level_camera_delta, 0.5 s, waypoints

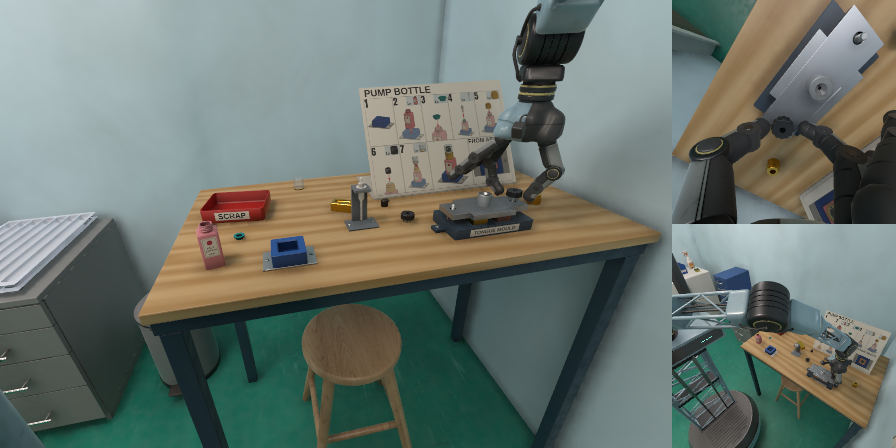R 370 261 649, -1 100 0, -74 -1 67, 37, tips 0 -31 176, 30 124 157, 0 29 178, -30 123 159. Base. Camera 338, -2 45 89, 100 4 0

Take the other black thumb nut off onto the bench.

R500500500500498500491t500504500m500495500r500502498 B500500500
